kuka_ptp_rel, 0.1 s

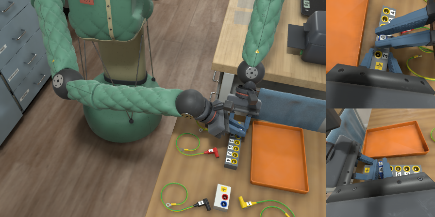R joints 67 -20 -65 66 -108 55 -21, 690 602 65, -3 82 -57, 100 4 0, 13. L joints -17 133 -23 119 32 -1 -91, 661 600 19, 60 -10 -79, -17 -99 0, 40. Torso joints 471. Camera 1282 418 868, -63 -7 -77, -11 99 0

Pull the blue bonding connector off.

R: PTP_REL {A1 0.34, A2 0.18, A3 -0.42, A4 0.06, A5 0.46, A6 -0.34, A7 0.13}
R: GRIP(0.0)
L: PTP_REL {A1 0.17, A2 0.09, A3 -0.10, A4 0.10, A5 0.01, A6 0.00, A7 0.02}
L: GRIP(29.7)
SET_torso({t1 0.9})
